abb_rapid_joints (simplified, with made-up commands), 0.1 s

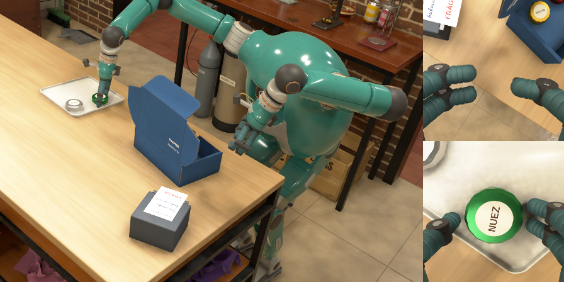R joints 135 83 -113 89 -78 71 -21, 584 -388 822, 10 -9 -99, -64 -77 1, 68, tips 0 -43 146, 12 42 147, -12 42 146. L joints 147 87 -98 89 -58 78 -107, 581 265 1016, 23 -34 -91, -76 -65 5, 31, tips 0 25 130, 12 -23 131, -12 -23 131. Torso joints 329. Base. Camera 1415 978 1716, -61 -58 -54, -75 64 15
T_ROB_R: MoveAbsJ [134.6,83.4,-113.0,89.3,-77.9,71.1,-20.8], v10, fine, tool0;
T_ROB_R: g_MoveTo 67.6;
T_ROB_R: Set_thumb [0.0,-43.0,145.5];
T_ROB_R: Set_index [11.5,41.7,146.7];
T_ROB_R: Set_middle [-11.5,41.6,146.3];
T_ROB_L: MoveAbsJ [147.2,86.6,-98.3,88.9,-57.8,77.6,-106.6], v10, fine, tool0;
T_ROB_L: g_MoveTo 30.7;
T_ROB_L: Set_thumb [0.0,24.6,129.5];
T_ROB_L: Set_index [11.5,-23.2,130.7];
T_ROB_L: Set_middle [-11.5,-23.2,130.7];
Set_torso [329.5];
Set_base [0.0,0.0,0.0];

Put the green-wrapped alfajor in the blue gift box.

T_ROB_R: MoveAbsJ [134.5,83.3,-113.0,89.2,-77.9,70.9,-20.8], v10, fine, tool0;
T_ROB_R: g_MoveTo 62.3;
T_ROB_R: Set_thumb [0.0,-39.0,145.5];
T_ROB_R: Set_index [11.5,37.7,146.7];
T_ROB_R: Set_middle [-11.5,37.7,146.2];
T_ROB_L: g_MoveTo 30.5;
T_ROB_L: Set_thumb [0.0,24.4,129.5];
T_ROB_L: Set_index [11.5,-23.3,130.9];
T_ROB_L: Set_middle [-11.5,-22.7,130.8];
Set_base [-0.1,0.0,0.0];
